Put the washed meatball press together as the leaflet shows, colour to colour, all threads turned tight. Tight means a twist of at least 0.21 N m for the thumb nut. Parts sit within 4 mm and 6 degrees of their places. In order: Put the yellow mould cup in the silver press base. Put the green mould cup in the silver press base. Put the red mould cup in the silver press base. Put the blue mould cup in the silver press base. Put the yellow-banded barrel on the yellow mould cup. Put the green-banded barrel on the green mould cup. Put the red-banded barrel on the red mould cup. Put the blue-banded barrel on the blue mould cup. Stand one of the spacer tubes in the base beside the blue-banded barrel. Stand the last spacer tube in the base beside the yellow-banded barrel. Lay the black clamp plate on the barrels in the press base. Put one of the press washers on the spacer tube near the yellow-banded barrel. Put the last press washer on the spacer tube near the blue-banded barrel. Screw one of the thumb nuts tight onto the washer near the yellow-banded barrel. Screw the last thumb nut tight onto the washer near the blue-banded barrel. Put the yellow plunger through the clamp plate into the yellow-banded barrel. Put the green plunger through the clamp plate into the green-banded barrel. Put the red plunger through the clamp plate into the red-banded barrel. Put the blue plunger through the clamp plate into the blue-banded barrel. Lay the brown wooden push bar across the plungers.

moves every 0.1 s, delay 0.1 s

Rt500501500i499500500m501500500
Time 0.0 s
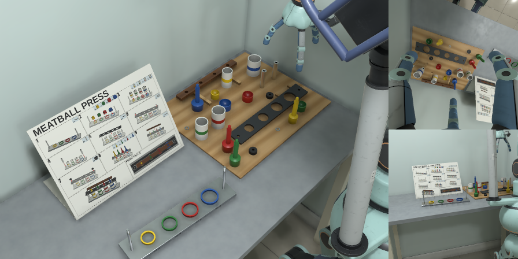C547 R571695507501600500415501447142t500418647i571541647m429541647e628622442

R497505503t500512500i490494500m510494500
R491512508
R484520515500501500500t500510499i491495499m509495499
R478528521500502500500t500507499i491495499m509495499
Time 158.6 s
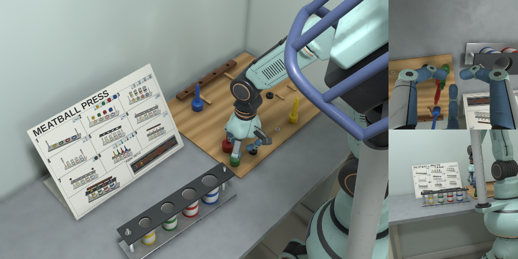C547 R537753464499600499401499487028t500478633i519511633m481511632e584625429

R534510539501504499500
R532512540501504499500
R531514541501503499500
R530517543501503499500
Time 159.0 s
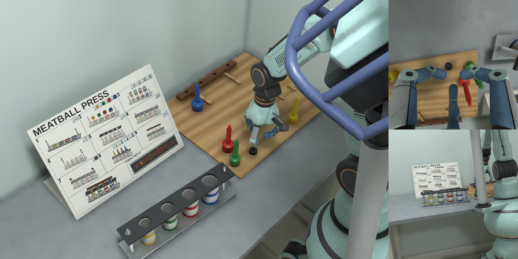C547 R554758483499600499400499493028t500478633i519511633m481511632e583628438

R528518543501503499500
R527519543501503499500
R526519542501503499500
R524519540501503500500
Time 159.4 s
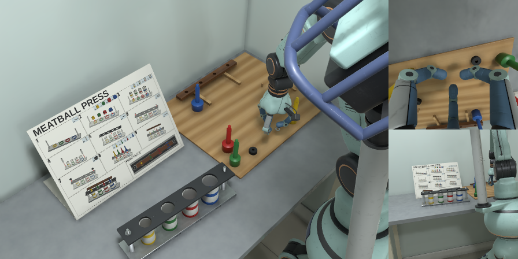C547 R566766501500600499400500498028t500478633i519511633m481511632e581633453

R521520535
R515520525501501499500
R508519513
R502514505
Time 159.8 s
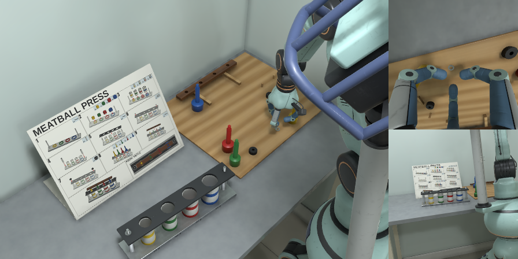C547 R572775512500600499400500500028t500478633i519511633m481511632e581640464

R500506501501500500500
hold
hold
hold
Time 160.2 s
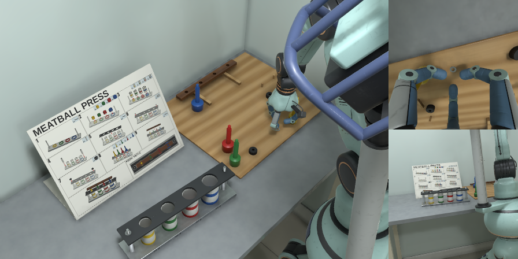C547 R573776512500600500400500500028t500478633i519511633m481511632e581641465

hold
R500507501
R500513502
R499516502
R499515501
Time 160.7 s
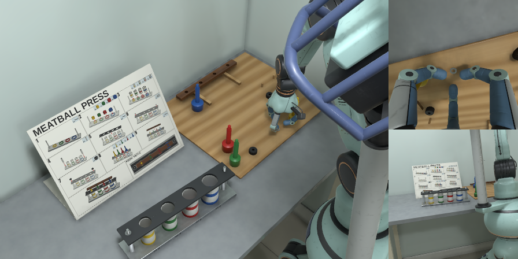C547 R572780513500600500400500500028t500478633i519511633m481511632e580643469

R500511500
R500507499
R500506500
R500505500
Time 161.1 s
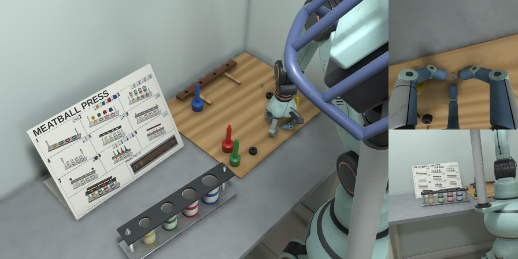C547 R572784513500600500400500500028t500478633i519511633m481511632e579646471

hold
R500503500
hold
hold
Rt500505501i496498501m504498501
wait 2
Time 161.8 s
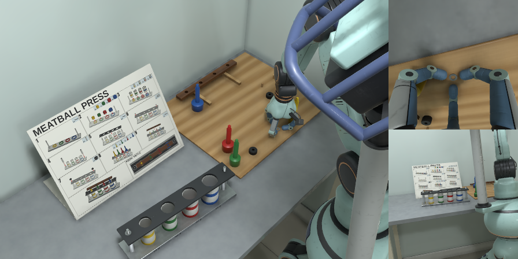C547 R572785513500600500400500500026t500479632i518511632m482511632e579646471

Rt500503500i496498500m504498500
Rt500503500i496498500m504497500
Ri496498500
Rt500503501i497498501m503498501
